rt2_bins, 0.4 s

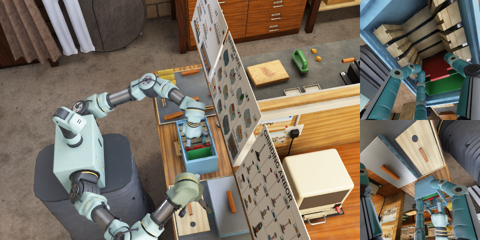R 484 -322 229, 13 34 -93, -50 84 23, 101, tips 0 -109 130, 29 16 146, -29 17 147. L 521 -21 120, -14 0 -99, 99 3 -14, 36, tips 0 64 146, 7 -1 146, -7 -1 145. Base. Camera 413 -936 1527, 5 60 -80, 98 -16 -7

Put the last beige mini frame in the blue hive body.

0 128 128 128 128 128 128 72 128 128 128 128 128 128 128 128 128 128 128 128 128 128 128 199 128 93 133 129 139 125 126 139 125 128 128 128
